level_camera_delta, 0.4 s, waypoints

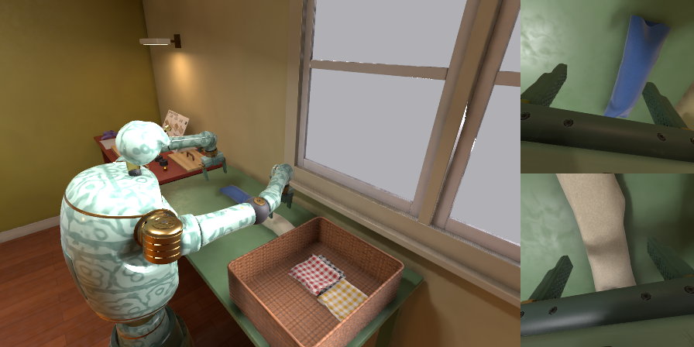R 89 707 1095, -1 99 16, 79 -9 60, 101. L -241 653 1367, 11 99 8, 79 -14 60, 103. Base. Camera 819, 0 43 90, 100 0 0

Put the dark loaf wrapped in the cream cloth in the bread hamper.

R497535504499500499500 L500500500 B500500500
